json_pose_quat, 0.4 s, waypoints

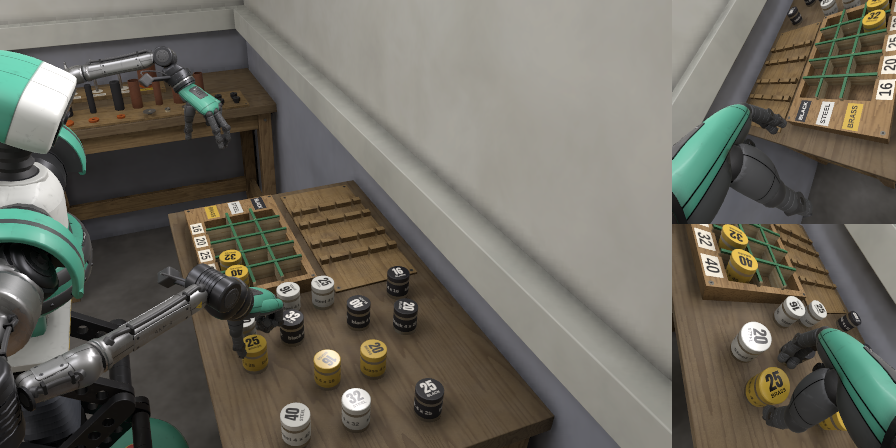R 392 -249 931, -1 1 -100, 70 71 0, 55, tips 15 12 125, 23 82 126, 6 82 125, -10 40 66, -21 40 59. L 426 392 1041, -2 0 -100, -71 70 1, 93, tips 15 7 124, 24 -101 126, 7 -101 125, -10 -40 66, -21 -39 60. Base. Camera 280 -1004 1642, 29 80 -54, 94 -34 -1
{"right": {"position": [0.392, -0.249, 0.931], "rotation": [0.004, -0.378, -0.926, -0.001], "gripper": 0.055, "thumb": [0.015, 0.012, 0.125], "index": [0.023, 0.082, 0.126], "middle": [0.006, 0.082, 0.125], "ring": [-0.010, 0.040, 0.066], "little": [-0.021, 0.040, 0.059]}, "left": {"position": [0.426, 0.392, 1.041], "rotation": [0.007, 0.388, -0.922, -0.002], "gripper": 0.093, "thumb": [0.015, 0.007, 0.124], "index": [0.024, -0.101, 0.126], "middle": [0.007, -0.101, 0.125], "ring": [-0.010, -0.040, 0.066], "little": [-0.021, -0.039, 0.060]}, "base": [0.000, 0.000, 0.000]}

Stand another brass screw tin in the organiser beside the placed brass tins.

{"right": {"position": [0.392, -0.249, 0.916], "rotation": [0.003, -0.378, -0.926, -0.002], "gripper": 0.041, "thumb": [0.015, 0.019, 0.125], "index": [0.023, 0.074, 0.126], "middle": [0.006, 0.073, 0.125], "little": [-0.022, 0.040, 0.059]}, "left": {"middle": [0.006, -0.101, 0.125]}}
